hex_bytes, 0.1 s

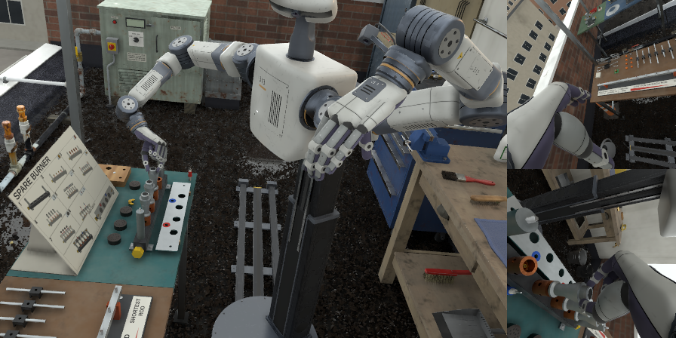R -257 812 1298, 2 80 -60, 100 -3 -1, 11, tips 16 27 124, 16 63 126, 7 44 67, -10 42 59, -22 40 53. L 171 337 613, 0 100 0, 87 0 49, 96, tips 15 12 123, 21 -106 124, 4 -106 125, -13 -107 122, -28 -104 102. Base. Camera 1832, 5 52 86, 99 -10 0

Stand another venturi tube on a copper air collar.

80F7FC811800800800FFF800800800800800800800800800800800800800800800800800800800800800000800800800800800800800800800800800800800800800800800800
